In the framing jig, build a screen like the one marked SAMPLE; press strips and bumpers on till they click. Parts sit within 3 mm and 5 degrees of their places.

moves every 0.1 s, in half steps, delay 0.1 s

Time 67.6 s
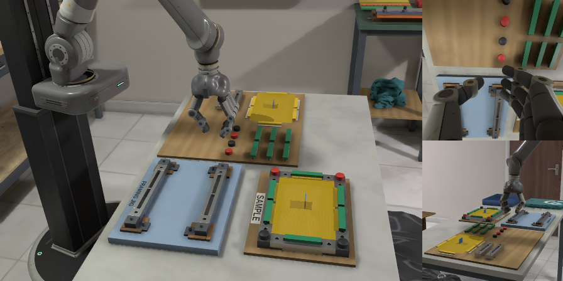C530 R494663563505600499598495480036t500469676i530528678m500528678r470529678e424530596

R506500626
R507500627
R508500626
R506500626
R506500626500500500500
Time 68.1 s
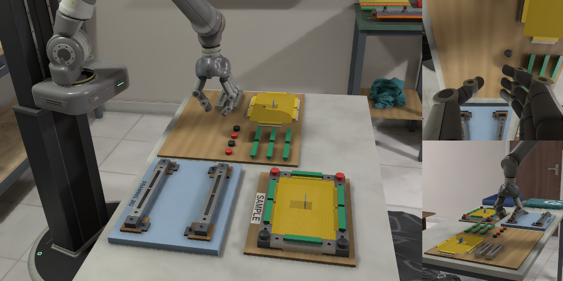C530 R496663598505600499598495480036t500469676i530528678m500528678r470529678e421527610

R506502626
R506506626
R507514624
R507520624
R506528616
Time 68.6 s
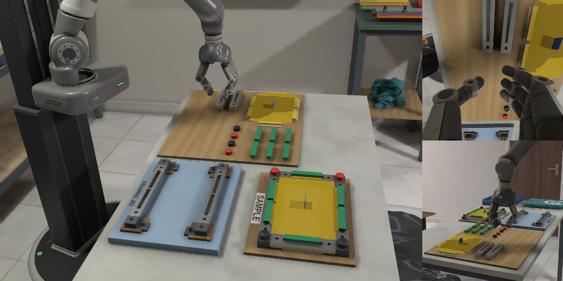C530 R497665633505600499598495479036t500469676i530528678m500528678r470529678e422528622

R505532605
R503532588
R503532572
R503528554
R501524537
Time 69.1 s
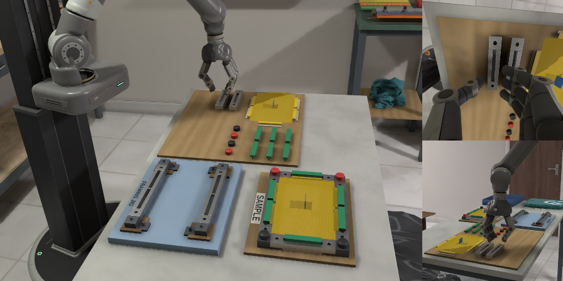C530 R498674659504600499598495479036t500469676i530528678m500528678r470529678e429535635

R500518518
R501510506
R500506500
hold
hold
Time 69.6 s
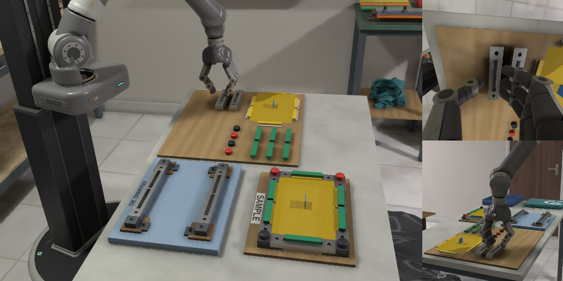C530 R498678663505600499598495480036t500469676i530528678m500528678r470529678e431537638

hold
R501502498
R504504498
R504506498
R504510498
R501514498
R501518498
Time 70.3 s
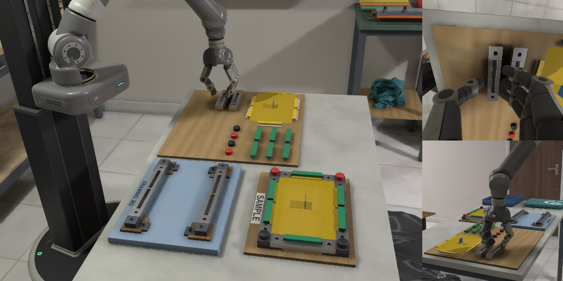C530 R499679662505600499598495480036t500469676i530528678m500528678r470529678e433538638

R500520500
R500520500
R497516500
R494512501t500504500i500497500m500496500r500495499
R494508501t500510500i500501500m500490500r500494499
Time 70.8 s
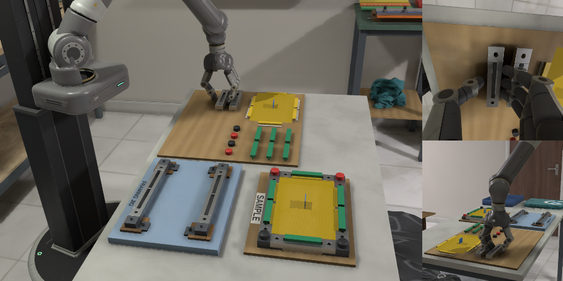C530 R499684662505600499598495480036t500469676i530528678m500528678r470529678e435541640

R497506500t500510500m500495500r500498500
Rt500505500m500501500r500501500
Rt500503499i500498500m500497499r500498500
R500502500t500510496i500493499m500491497r500493498
Rt500517493i500489498m500486496r500489497
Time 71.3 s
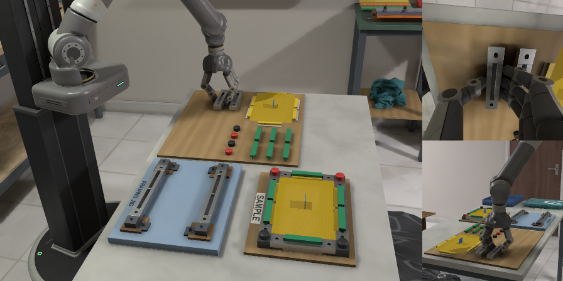C530 R498686662505600499598495480026t500476676i530527678m500525679r470525678e436541640

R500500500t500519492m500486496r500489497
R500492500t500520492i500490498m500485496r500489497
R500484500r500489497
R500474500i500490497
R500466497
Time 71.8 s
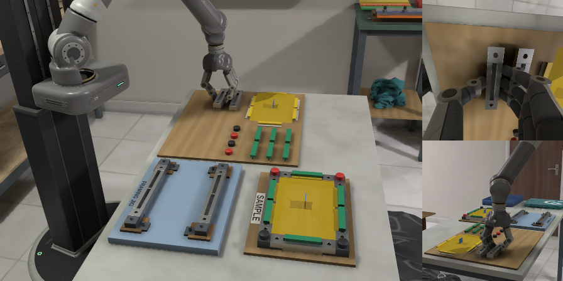C530 R498684662505600499598495480024t500477675i530525678m500524679r470524678e435540640

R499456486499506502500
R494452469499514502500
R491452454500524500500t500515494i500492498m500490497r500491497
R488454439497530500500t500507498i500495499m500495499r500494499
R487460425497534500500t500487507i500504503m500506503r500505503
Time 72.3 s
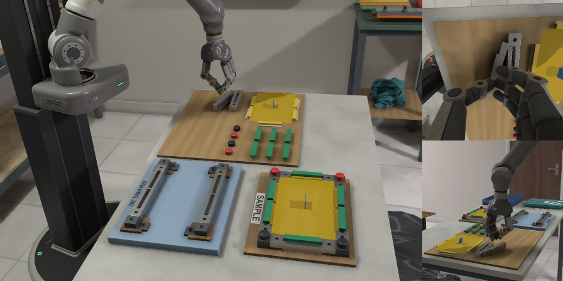C530 R497671654505600498594495466000t500493669i530515675m500512675r470513675e428534635

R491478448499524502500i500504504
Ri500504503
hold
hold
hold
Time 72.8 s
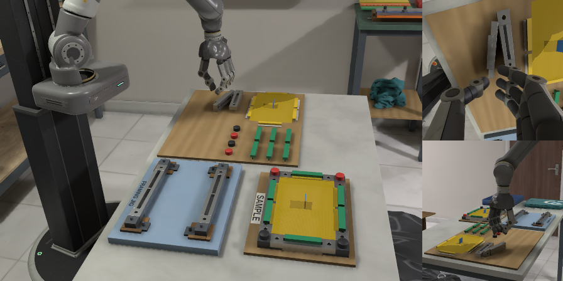C530 R496667646504600497589495454013t500481676i530518678m500518678r470518678e423530631

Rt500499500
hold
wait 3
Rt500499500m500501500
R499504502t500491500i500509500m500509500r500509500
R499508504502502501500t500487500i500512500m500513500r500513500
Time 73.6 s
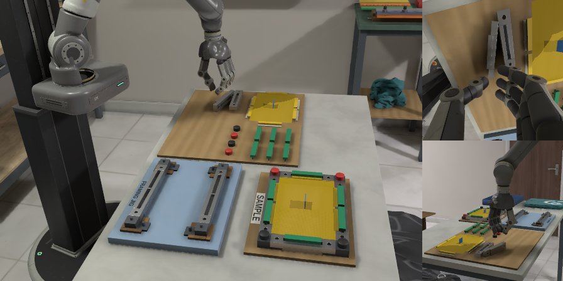C530 R496667646504600497589495454015t500480676i530518678m500518678r470518678e423531632

R499514507t500489500i500511500m500511500
R501518508502502501500
R501522511503502503500
R500524513503502503500
R498522512503500503500
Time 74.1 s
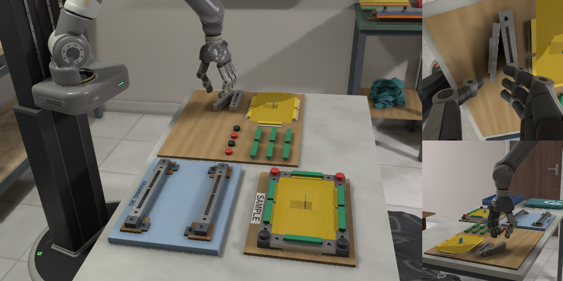C530 R495672648502600498588497453039t500468676i530530678m500530678r470531678e426533633

R498518509503500503500
R501514506502502501500
R502510504
hold
R499502502
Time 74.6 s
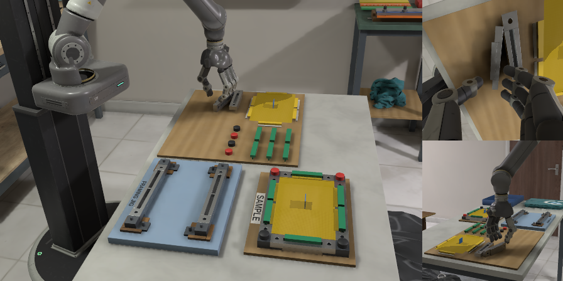C530 R495676650500600500588500452040t500467676i530531678m500531678r470531678e430535634

hold
hold
R497508500502500501500
R497516500
R497522500
R499522502
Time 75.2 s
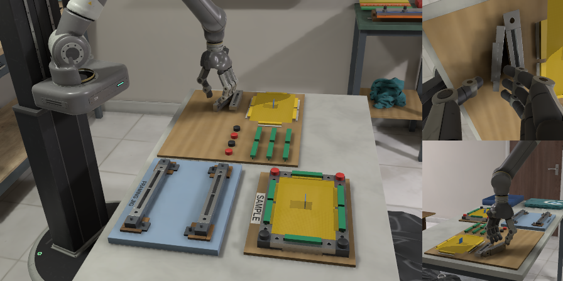C530 R495679651500600500588500452040t500467676i530531678m500531678r470531678e431536634

R499520502
R500516500
R500510500
R500504500
hold
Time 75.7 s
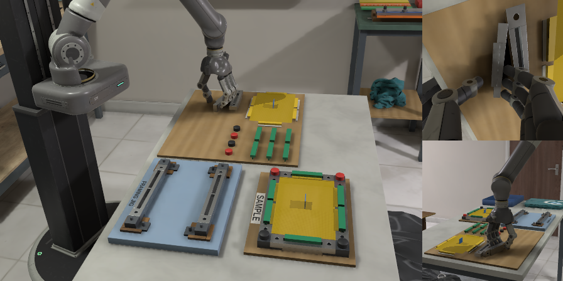C530 R495684651499600500588501452040t500467676i530531678m500531678r470531678e434538635

R497500500
R496498502
R495494503
R495492503
R493492502
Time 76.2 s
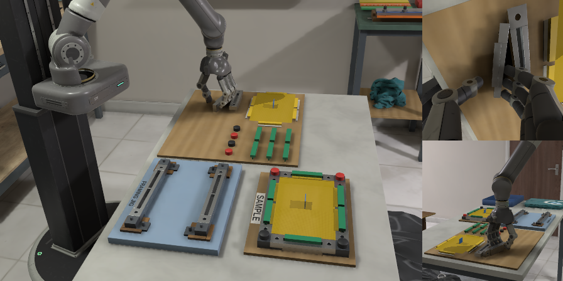C530 R494683651500600500588500452040t500467676i530531678m500531678r470531678e433538635

R492492504
R491494505
R489494507
R488496505
R489496504
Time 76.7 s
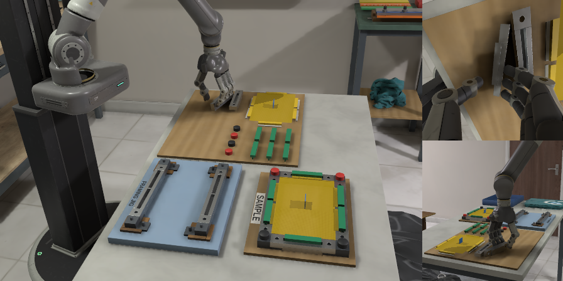C530 R492681653500600500588500452040t500467676i530531678m500531678r470531678e431536635

R491496505
R489498507
R489500507
R491498505
R492496504
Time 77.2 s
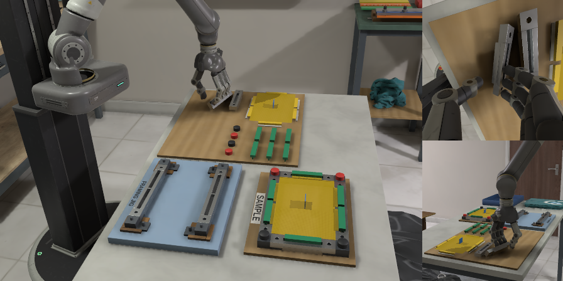C530 R489681654500600500588500452040t500467676i530531678m500531678r470531678e429535636

R495494503
R503492505
R512490510498500499500
R520490516498500496500
R524492522498500496500
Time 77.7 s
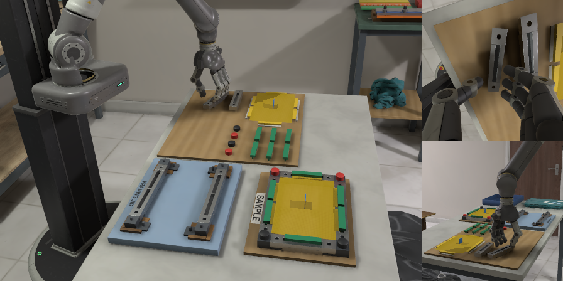C530 R489679656500600500588500452040t500467676i530531678m500531678r470531678e428535636

R524496522498500496500
R520500516498500496500
R515500513
hold
hold
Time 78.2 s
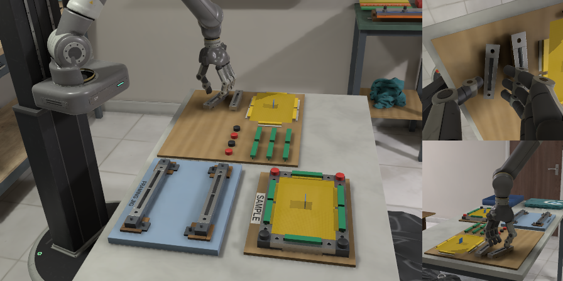C530 R495678661503600498588496452040t500467676i530531678m500531678r470531678e429537640

R500500500498500499500
hold
hold
R497500500500502500500
R496502502
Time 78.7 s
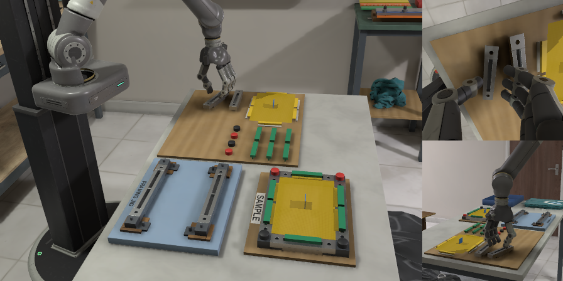C530 R495678661504600498587495452040t500467676i530531678m500531678r470531678e429537641

R495506503501504498500
R493510505
R496514505500504500500
R497518503
R500520500
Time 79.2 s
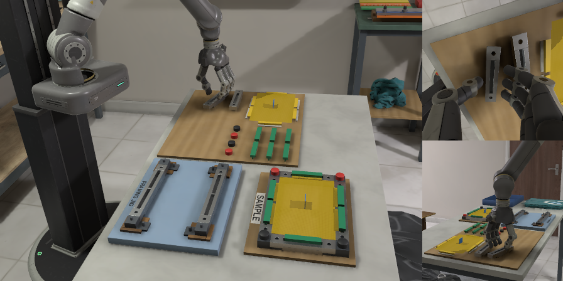C530 R494680662504600498586495449040t500467676i530531678m500531678r470531678e429537642

R498518499
R500514500
R500512500t500505500i500495500m500496500r500496500
R500508500t500512500i500488500m500488500r500489500
Ri500488500m500488500r500489500
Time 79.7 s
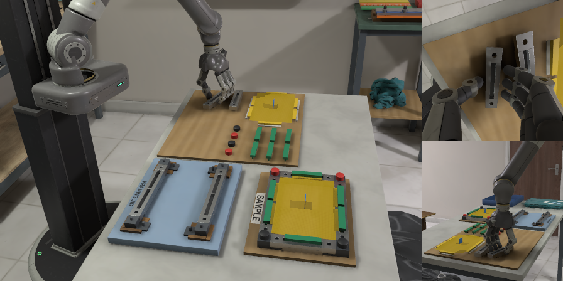C530 R494685663504600498586495449039t500468676i530530678m500530678r470530678e432540643

R500500500t500506500i500494500m500495500r500496500
Rt500505498i500498499m500498499
Rt500513494i500494497m500495497r500495498
Rt500521491i500490496m500490496r500491497
Rt500522491i500488496m500488496r500489496
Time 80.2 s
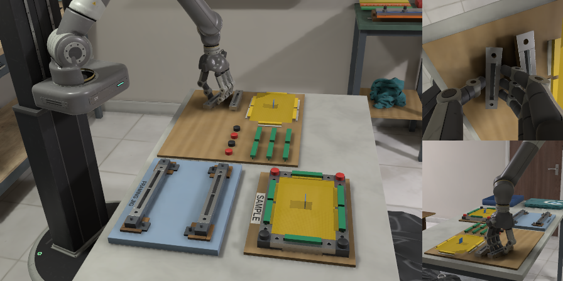C530 R494685663504600498586495449025t500475676i530523678m500523678r470524678e432540643

R500492500
R500484500
R498474499
R498466496
R499458486500506500500
